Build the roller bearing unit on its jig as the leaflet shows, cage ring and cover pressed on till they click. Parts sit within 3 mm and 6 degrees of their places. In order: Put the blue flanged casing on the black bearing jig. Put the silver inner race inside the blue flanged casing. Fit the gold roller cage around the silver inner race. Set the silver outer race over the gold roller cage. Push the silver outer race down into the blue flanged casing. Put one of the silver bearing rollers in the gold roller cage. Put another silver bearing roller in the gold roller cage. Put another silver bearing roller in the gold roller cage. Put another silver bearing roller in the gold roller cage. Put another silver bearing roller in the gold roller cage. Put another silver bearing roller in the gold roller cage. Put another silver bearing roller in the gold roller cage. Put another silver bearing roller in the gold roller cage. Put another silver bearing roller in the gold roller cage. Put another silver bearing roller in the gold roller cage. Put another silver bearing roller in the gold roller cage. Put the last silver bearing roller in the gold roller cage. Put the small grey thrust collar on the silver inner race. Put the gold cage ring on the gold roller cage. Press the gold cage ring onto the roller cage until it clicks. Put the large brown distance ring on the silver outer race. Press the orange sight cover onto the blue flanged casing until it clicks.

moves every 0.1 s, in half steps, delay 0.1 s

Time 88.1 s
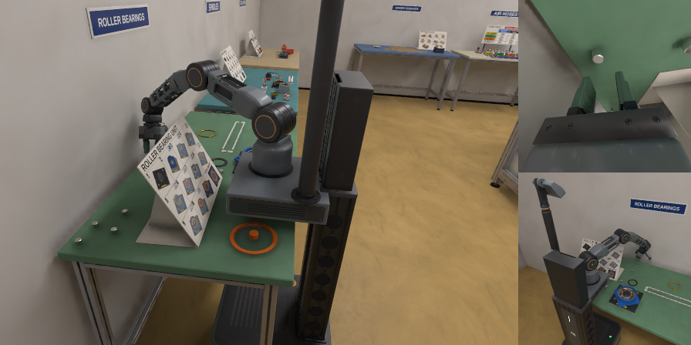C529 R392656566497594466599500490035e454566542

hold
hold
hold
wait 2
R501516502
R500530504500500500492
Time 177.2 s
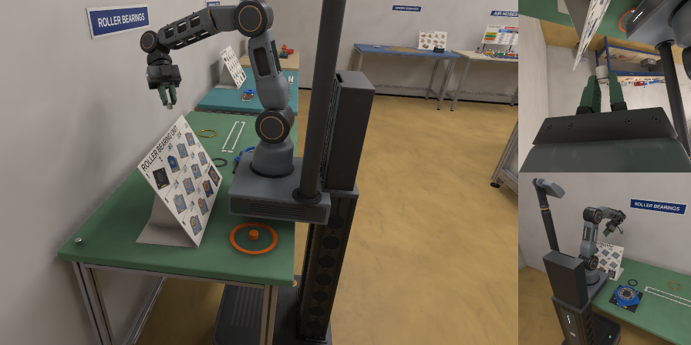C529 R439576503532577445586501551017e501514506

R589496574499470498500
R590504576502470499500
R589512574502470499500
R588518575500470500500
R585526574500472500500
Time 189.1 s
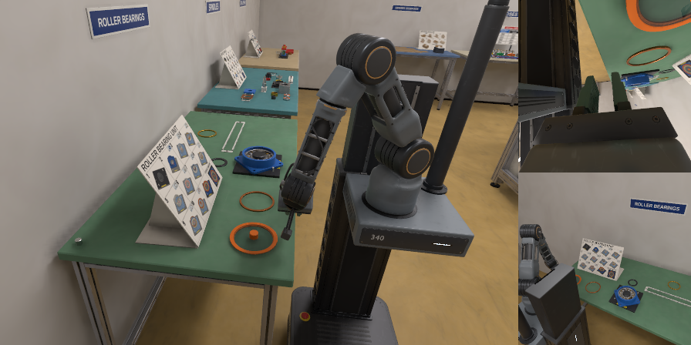C529 R531645445507577564401500511024e557528427

B564500498
B560500498
B556500499
B550500500
B545500500
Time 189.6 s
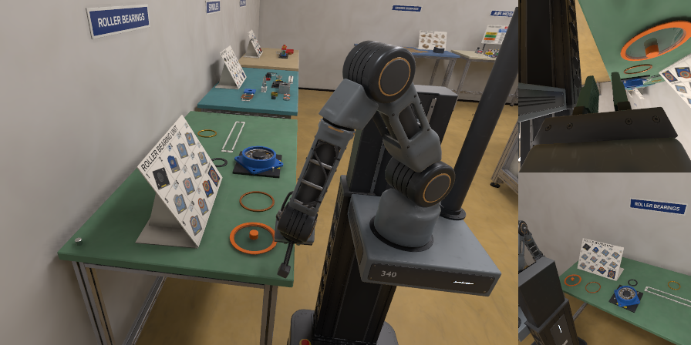C529 R527645418507577564401500512024e553528397

B538500500
B532500500
B525500500
B518500500
B510500500
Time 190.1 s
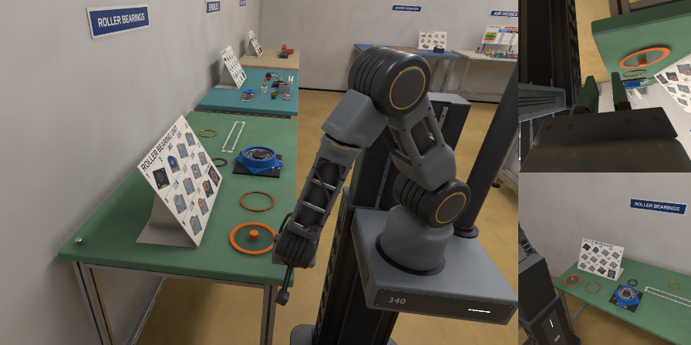C529 R525645402508577564401500512024e551528381

B504500499
B503500495
B507500486
B513500475
B518500465
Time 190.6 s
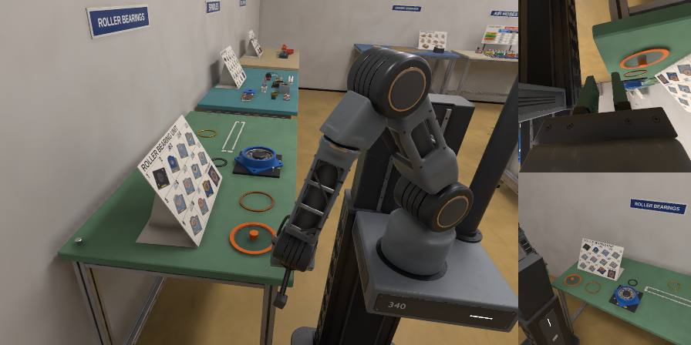C529 R525645402510577563401500515024e550528379

R500500500 B523500457
B527499448
B531499440
B534498433
B537498428
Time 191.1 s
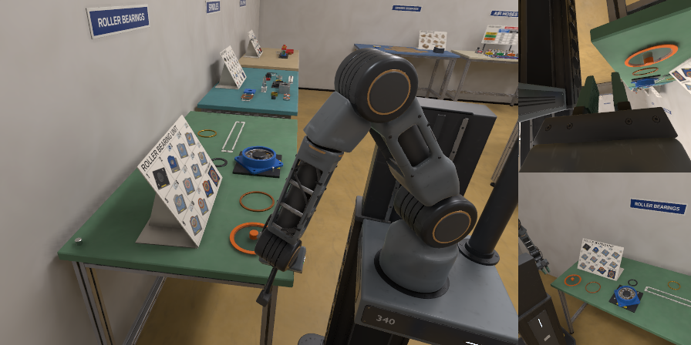C529 R521645401521577560406500534024e542528374

B540497422
R498500501 B542497419
B544496416
B545496415
B545496414
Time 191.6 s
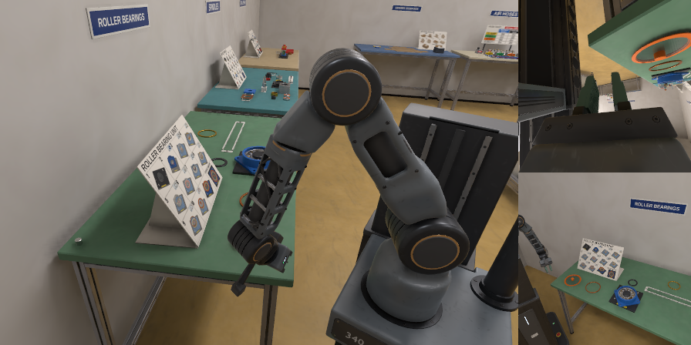C529 R515645403540577550422500562024e528528371

B545496416
B544496418
B543496420
B542496424
B539497429
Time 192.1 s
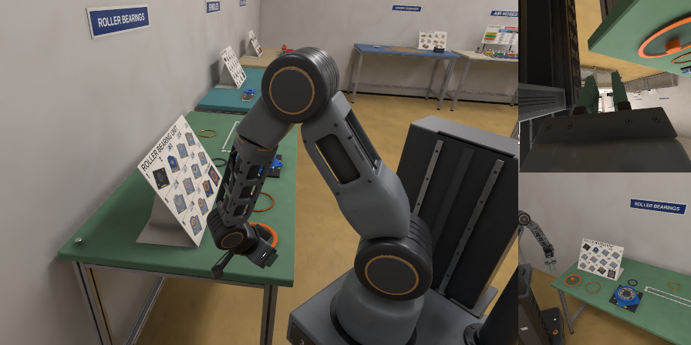C529 R511645405552577537442500581024e513528372

B536497435
B533497440
R500500500 B529498447
B525498456
B521499464
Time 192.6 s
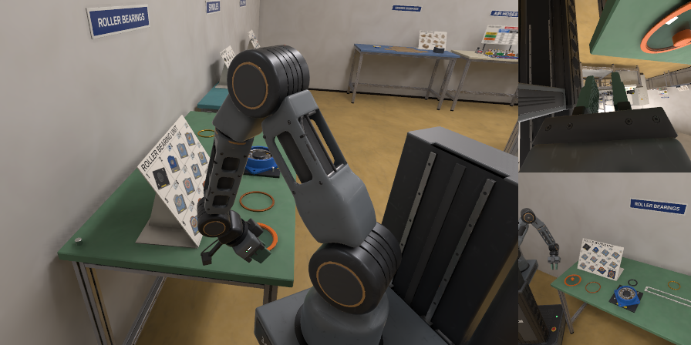C529 R507645408559577525460500592024e502528375

B516499471
B511499480
B506499487
R500500498 B506499495
B515499498
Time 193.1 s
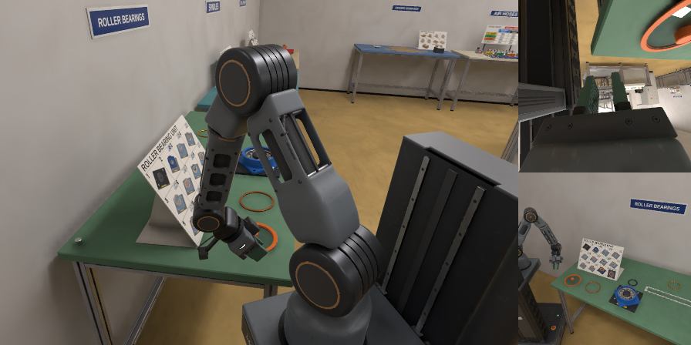C529 R505645408560577521466500594024e498528376

B529499500
R494500500 B539499503
B537500506
B525500505
hold
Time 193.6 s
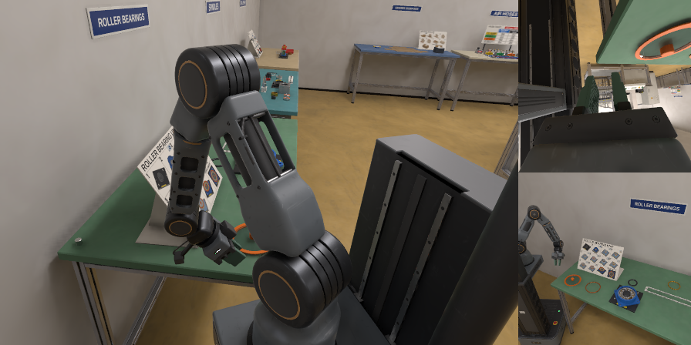C529 R490645403560577521467500594024e483528370

hold
hold
hold
hold
hold
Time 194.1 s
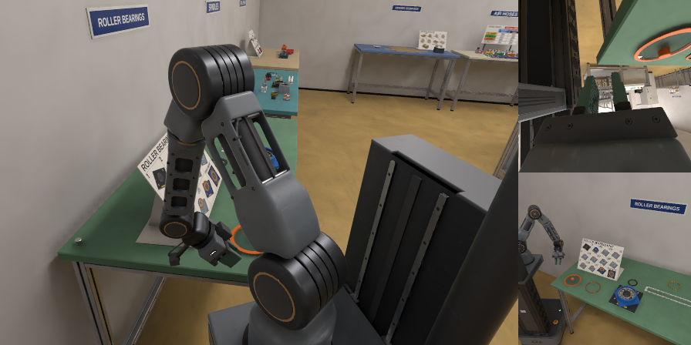C529 R490645403560577522466500594024e483528370

hold
hold
hold
E493501
E471505
E439511
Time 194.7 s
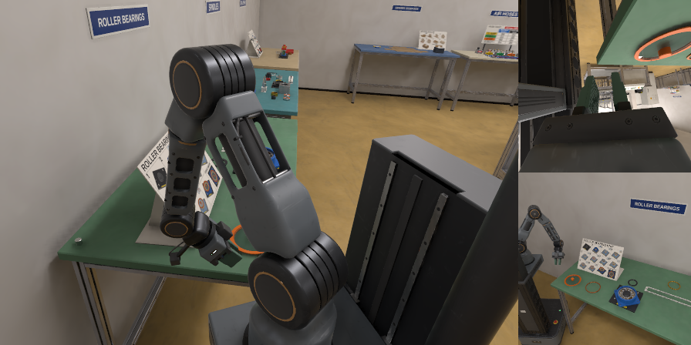C529 R490645403560577522466500594024e483528370

E407516
E386520
E383520
E398517
E430512
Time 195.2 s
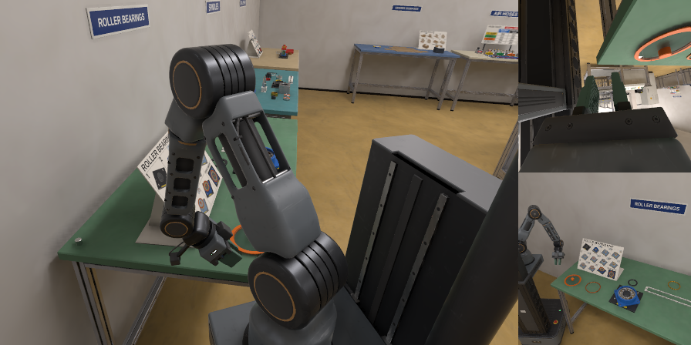C529 R490645403560577522466500594024e483528370

hold
hold
hold
hold
hold
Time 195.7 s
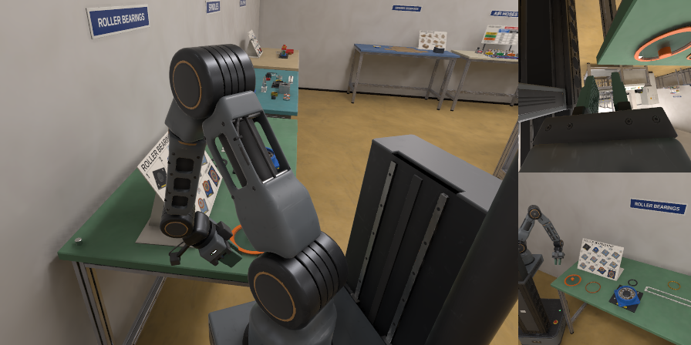C529 R490645403560577522466500594024e483528370

hold
R480502502500494500511
R457504506500488500500
R426506510500480500500
R404506514500472500500
R391508516500466500500
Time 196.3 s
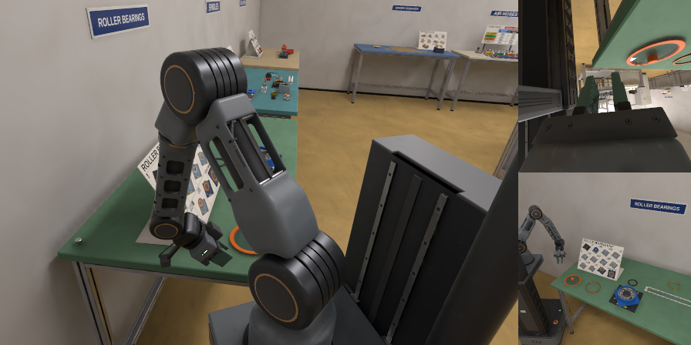C529 R479645405558577528456500590028e476531368

R388510518500464500500
R387510521500464500500
R388508522500464500500
R390508524500462503500
R392508524500460503500
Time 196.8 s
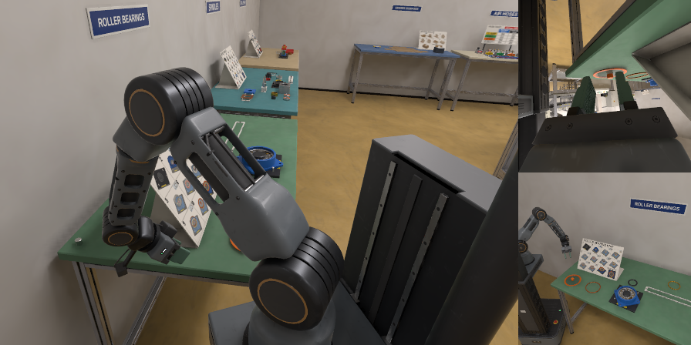C529 R449647410546576545430501571035e465539365

R398508525501460502500
R401508526501462502500
R406508527498462501500
R410506529498460501500
R416506530501460502500
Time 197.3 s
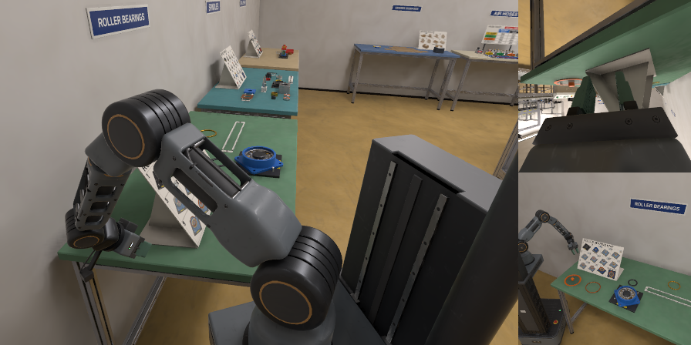C529 R423649417528577557410501543035e458547365

R419506530501462502500
R421506531501462502500
R425506533501462502500
R428506536500464500500
R426506540498468501500
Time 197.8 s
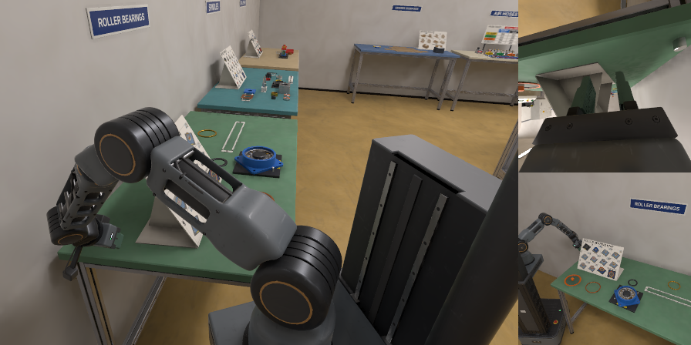C529 R402651425506576564400500510035e453555367

R416508547500470503500
R406510551501470502500
R406512551501468502500
R415512545501464502500
R437510535501466502500
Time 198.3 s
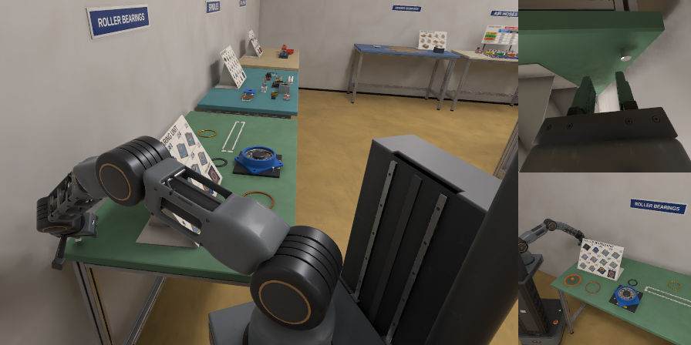C529 R379653436488577563402500481035e449573372

R458510524500470503500
R479506512500478503500
R492504506500484500500
hold
hold
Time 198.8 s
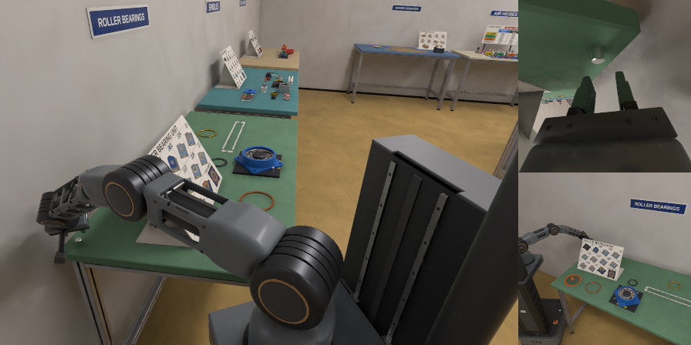C529 R371655440475577559408500461035e449578375

hold
hold
hold
R506516498
R509528496500498500492
R508532494
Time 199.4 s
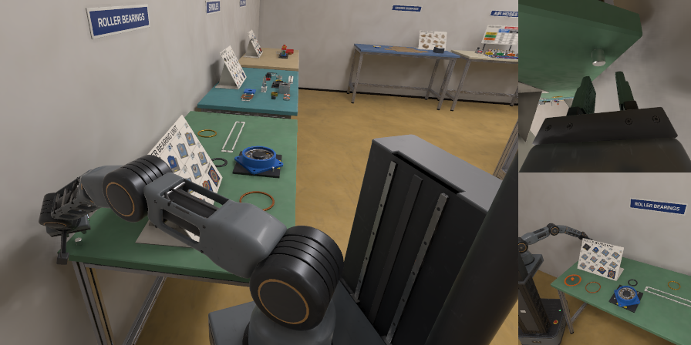C529 R372658440475577559408500460035e449579375

R503524498
R502516499
hold
hold
R500500500501500502481
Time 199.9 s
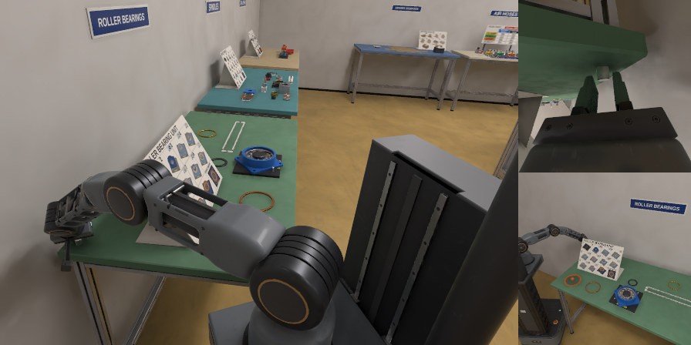C529 R372662440474577559408500460022e449581375

hold
hold
hold
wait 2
R503484498
R511466492
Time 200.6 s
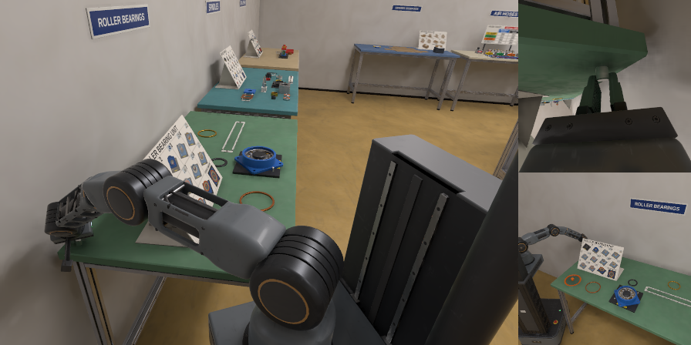C529 R373661440474576559408500460017e449579375

R531448478
R554446462
R571452452
R581464445
R586474442
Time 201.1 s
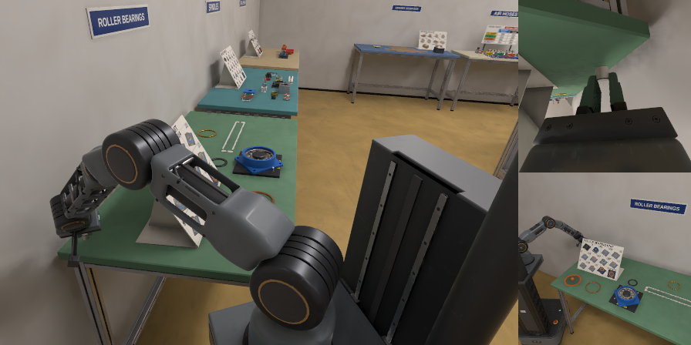C529 R387649430473576559408499460017e455555370

R588480441
R588482441
R586484442
R585484443
R578486447499502498500
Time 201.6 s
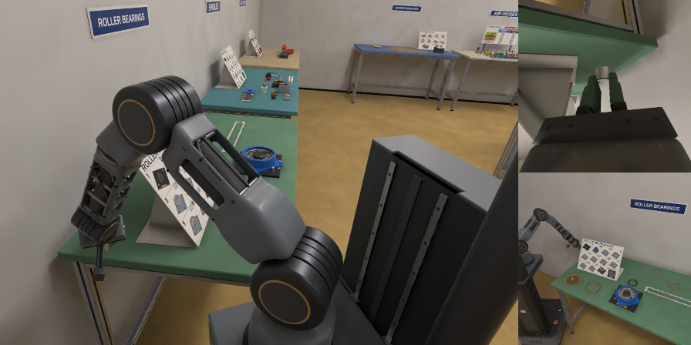C529 R410644414473576559409499460017e466537363

R560488460
R540494474
R519498489
hold
R500500500
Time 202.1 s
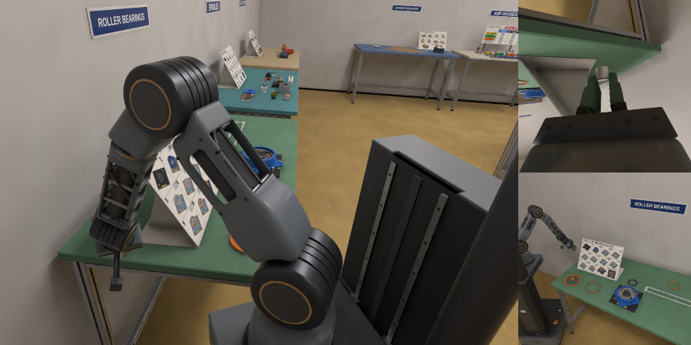C529 R419642408474577559408500460017e470532360

hold
B499500500
B491500501
B476500501
B461500501
B451500500
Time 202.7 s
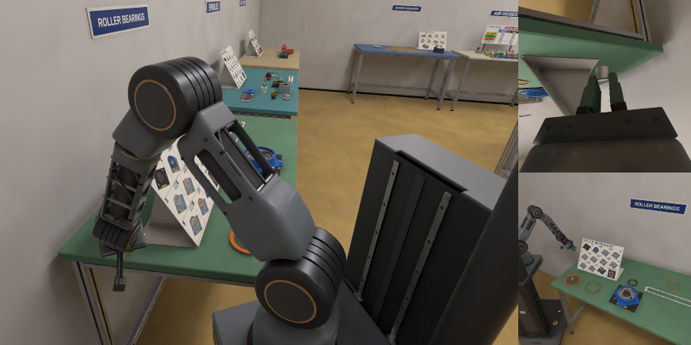C529 R424642410474577559408500460017e479532362

B448500500
B452500500
B463500500
B480500500
B493500502
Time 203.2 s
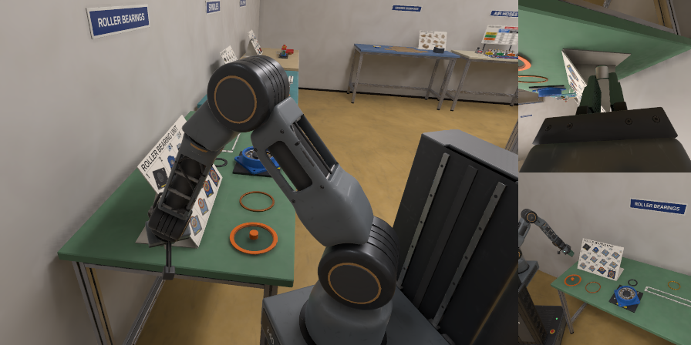C529 R447642418474577559408499460017e499532370

B496500509
B492500518
B487500527
R502498499 B483500535
R499500498 B479499542
